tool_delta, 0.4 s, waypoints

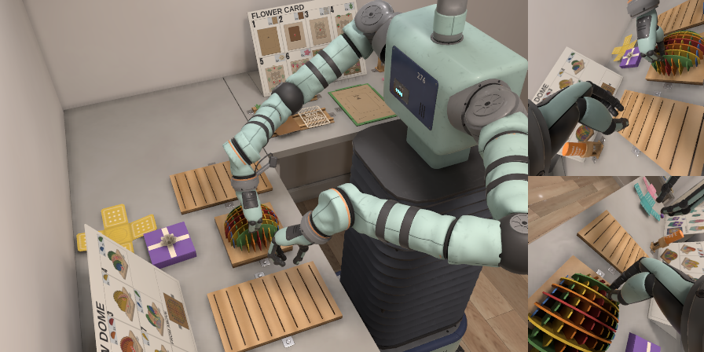R -57 887 816, -7 98 19, 19 20 -96, 0, tips 13 34 104, 14 45 106, 5 38 55. L 24 802 644, 0 100 0, 99 0 -16, 13, tips 13 -26 104, 18 -52 105, 3 -52 105. Base. Camera 972, -2 66 75, 100 4 0

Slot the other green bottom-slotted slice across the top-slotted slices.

R500501509506499500500t501507498i501494498m500500500 L500500500500500500501t500500501i500500499m500501500 B500500500
